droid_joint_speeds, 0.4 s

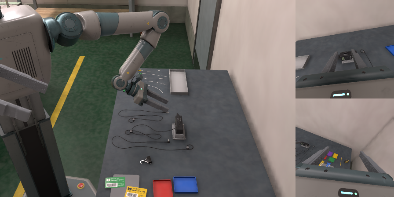R joints 77 32 -34 131 -107 85 22, 554 -30 642, 54 71 -45, 83 -51 20, 128. L joints 43 86 -121 138 -24 -100 -36, 280 598 159, 54 68 -50, 78 -62 0, 55. Torso joints 907. Camera 1092 -116 1013, -64 48 -60, 59 81 1

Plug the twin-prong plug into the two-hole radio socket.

done
